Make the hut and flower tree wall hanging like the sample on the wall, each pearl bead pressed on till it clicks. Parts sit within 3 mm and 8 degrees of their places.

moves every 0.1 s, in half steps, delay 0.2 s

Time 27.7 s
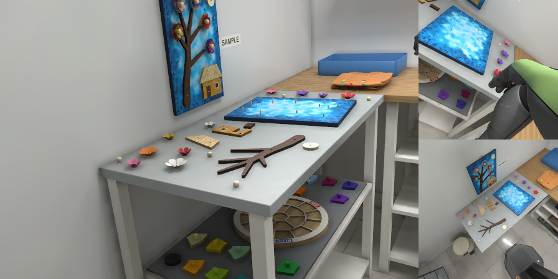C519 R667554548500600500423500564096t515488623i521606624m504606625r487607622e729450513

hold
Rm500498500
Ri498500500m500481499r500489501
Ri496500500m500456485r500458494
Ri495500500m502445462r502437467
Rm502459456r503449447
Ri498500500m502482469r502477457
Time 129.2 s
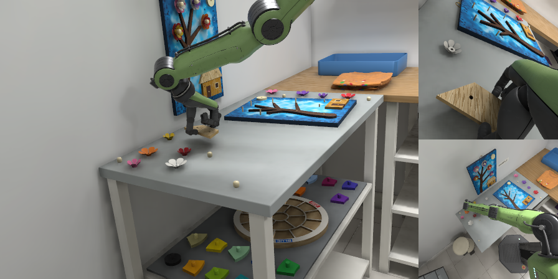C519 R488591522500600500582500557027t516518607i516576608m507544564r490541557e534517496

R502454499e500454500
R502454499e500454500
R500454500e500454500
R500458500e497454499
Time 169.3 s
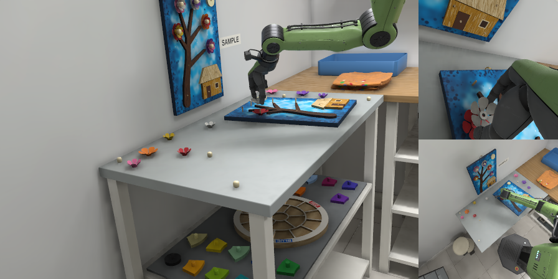C519 R534582569500600500474500597025t515518624i515573625m506544572r490540564e613532532

hold
hold
hold
R500500504500502500500
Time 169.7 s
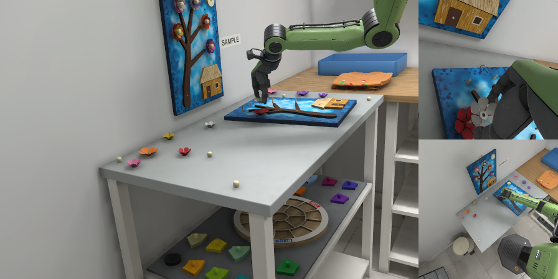C519 R535582570500600500475500597025t515518624i515573625m506544572r490540564e615532532

R499500534501512498500
R496502567503524499500
R496502581503530499500
R500502583502532501500
R505500579500532500500
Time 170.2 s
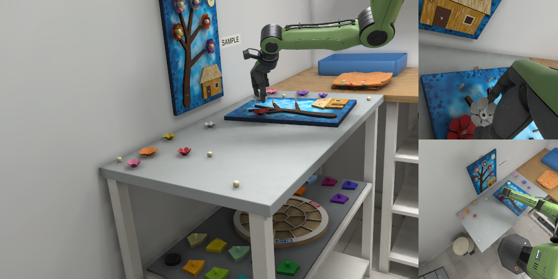C519 R535582577500600500483500599025t515518624i515573625m506544572r490540564e611530534

R509500575500530500500
R514500571502530501500
R517500566501528503500
R513500540500518500500
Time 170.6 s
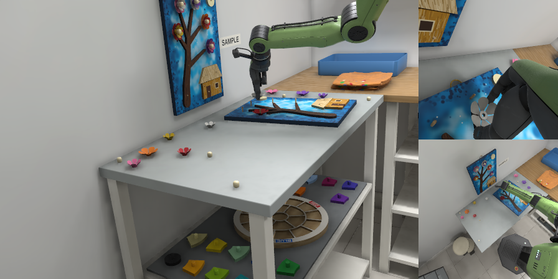C519 R535583592500600500504500600025t515518624i515573625m506544572r490540564e601526538

R506498513500506500500
hold
hold
hold
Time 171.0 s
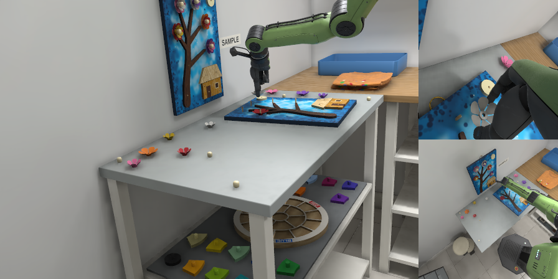C519 R537583603500600500520500598025t515518624i515573625m506544572r490540564e596523540

hold
R502500501m500500499
R502500501
hold
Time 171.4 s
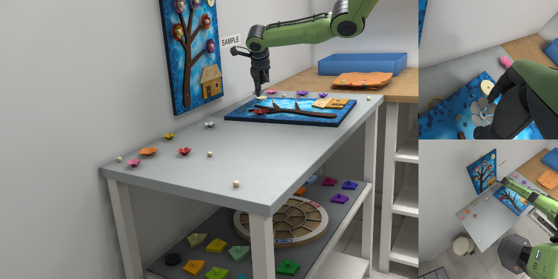C519 R537583603499600500520500598025t515518624i515573625m506544572r490540564e596523541

hold
R483500497500490500500
R469502493501478503500
R461506491501472503500
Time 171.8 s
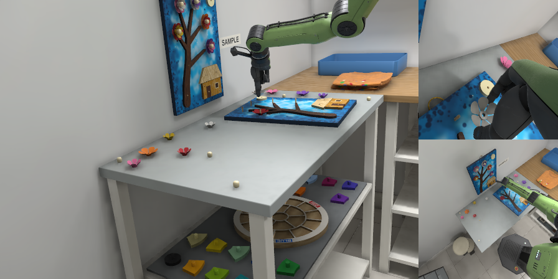C519 R537583603500600500520500598025t515518624i515573625m506544571r490540564e597523541

R465510493501474503500
R477510496500482500500
R491510499500492500500
hold
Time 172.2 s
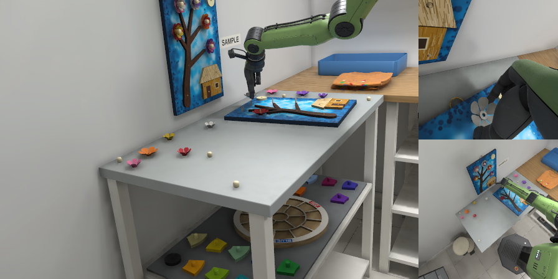C519 R530585602498600500501500600025t515518624i515573625m506544571r490540564e595524539

hold
R501500498
hold
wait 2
R500504500
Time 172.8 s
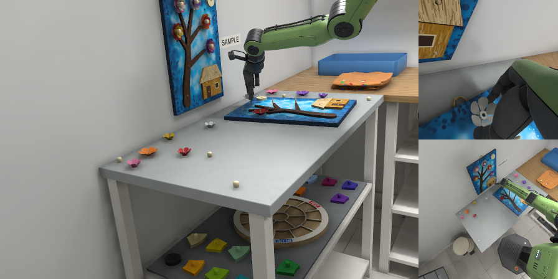C519 R529586602498600500499500600025t515518624i515573625m506544571r490540564e594524539

R500514500e500514500
R498524499e500526500
R498524499e502526501
Ri500497500
hold
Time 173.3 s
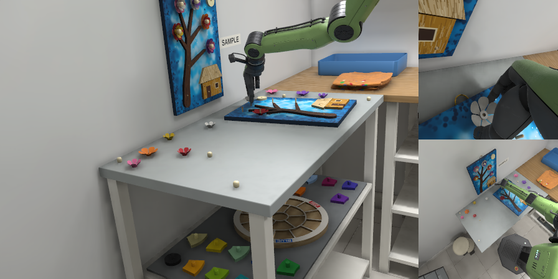C519 R529589602498600500499500600024t515519624i515573625m506544571r490540564e594527539

hold
Rt500502500i500498500
hold
hold
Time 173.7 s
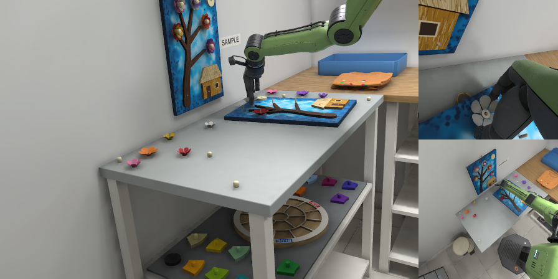C519 R529590602498600500499500600023t515519624i515571625m506544571r490540564e594528539

Rt500498500i500503500m500500501
Rt500493500i500510500m500500502r500500502
Rt500489500i500515500
Rt500490500m500500502r500500502
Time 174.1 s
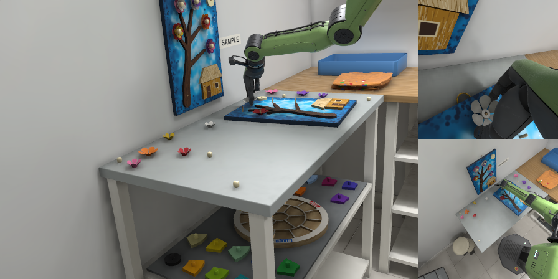C519 R529590602498600500499500600023t515519624i515571625m507544571r490540564e594528539

hold
hold
hold
R500498500
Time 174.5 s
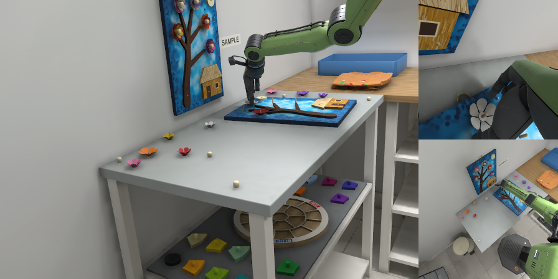C519 R529590602498600500499500600041t515508624i515585625m507544574r490540566e594528539

R500484500500504500500
R498470496500508500500
R479464481498500499500
R458468464497486498500t500505500i500496500
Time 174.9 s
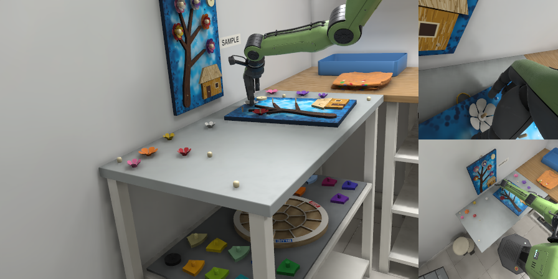C519 R529589602498600500500500600042t515508624i515586625m507544574r490540566e594528539

R447482455497474498500t500506500i500495500
R445498452498466499500i500495500
R447506453500464500500t500504500i500496500
R448506454500464500500t500501500i500498500
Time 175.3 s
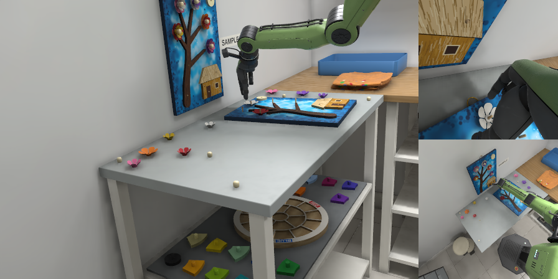C519 R522583595499600499492501600037t515511624i515583625m507544574r490540566e591528538

R448504454503464499500i500498500m500500499r500500499
R451502453503466499500m500500501r499500500
R469500470502480501500t500501500i500498500m500500499r500500499
Ri500499500m500500501r500500501
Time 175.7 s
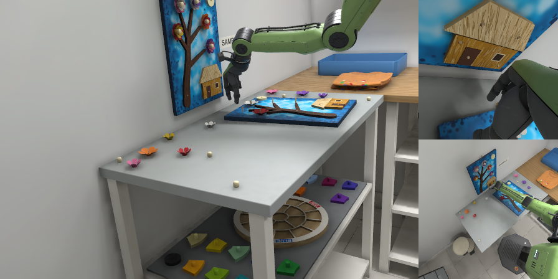C519 R511584586500600499466501594032t515514624i515579625m507544574r490540566e588531533

Rt500502500i500498500m500500499r501500500
R500502500500500500500i500501500m500500501r500500501
Ri500501500
Ri500501500 B500500499
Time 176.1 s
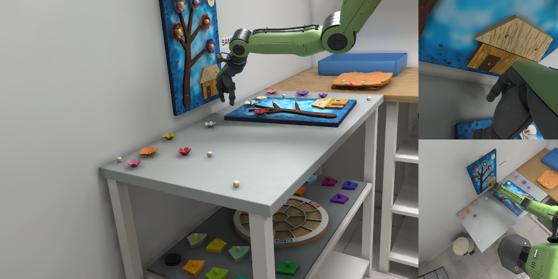C519 R507584582500600500458500591030t515515624i515577625m507544574r490540566e587532531

B500500492
B500500480
R502500501 B500500465
R503500502 B500500452
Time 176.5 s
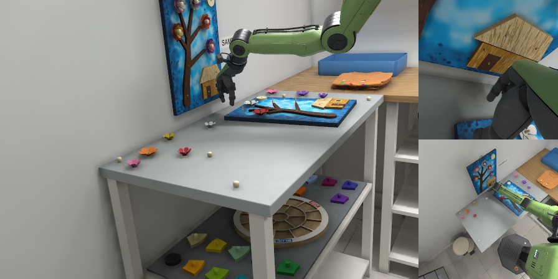C519 R508584582500600500458500591030t515516624i515578625m506544574r490540566e587532531

B500500441
R502500501 B500500433
B500500427
B500500425
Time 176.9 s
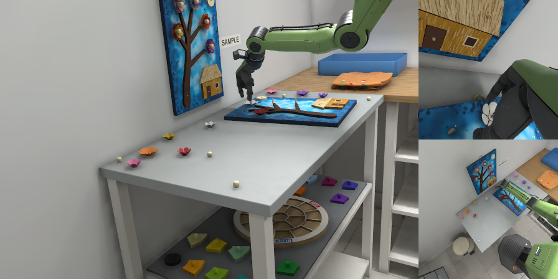C519 R524584594500600500468500595030t515516624i515578625m506544574r490540566e600532535

B500500424
B500500428
B500500434
B500500443
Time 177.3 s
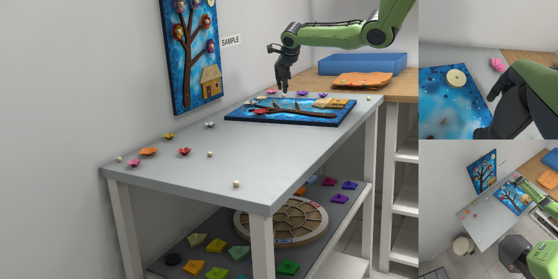C519 R565584613500600500492500600030t515516624i515578625m506544574r490540566e621532537

B500500453
B500500466
R498498500 B500500481
hold
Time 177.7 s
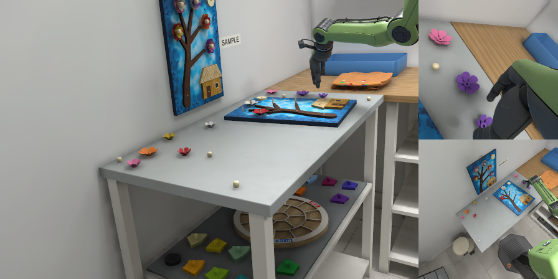C519 R596584620500600500510500600030t515516624i515578625m506544574r490540566e639532536

R496498498
R498500498
hold
hold
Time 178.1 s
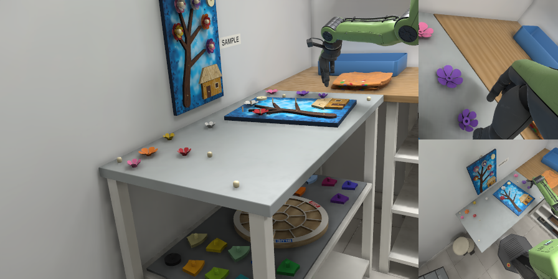C519 R602584621500600500513500599030t515516624i515578625m506544574r490540566e642532535

hold
R494526498500490500500
R488548498502484498500
R490550498500486500500
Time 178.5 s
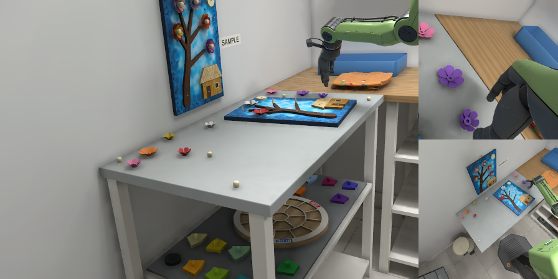C519 R602584621500600500513500599030t515516624i515578625m506544574r490540566e642532535

R496534500500492500500
R500524500
R500516500500498500500
hold
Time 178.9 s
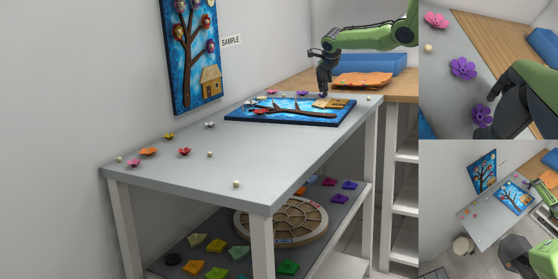C519 R600593621501600500504500600030t515516624i515578625m506544574r490540566e639533534

hold
hold
Rt500505500i500495500
hold
Rt500505500i500495500
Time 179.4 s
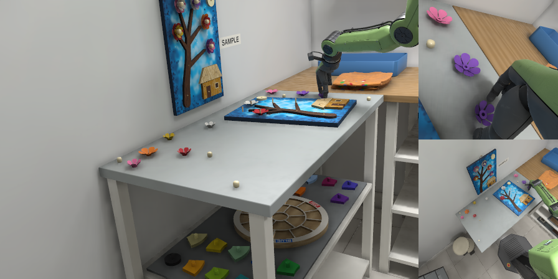C519 R600595621501600500503500600030t515516624i515578625m506544574r490540566e638533534

Rt500504500i500495500
Rt500504500i500495500
Rt500504500i500495500
Rt500505500i500495500
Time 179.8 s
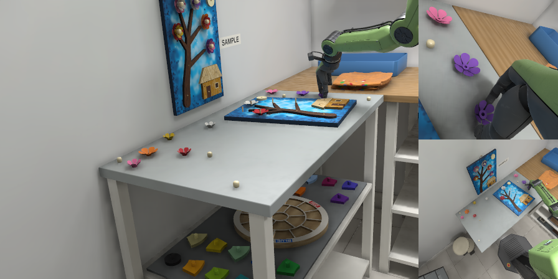C519 R600595621501600500503500600022t515521624i515573625m507544574r490540566e638533534

Rt500502499i500498499m500500499r500500499
Rm500500498r500500498
hold
Rm500500498
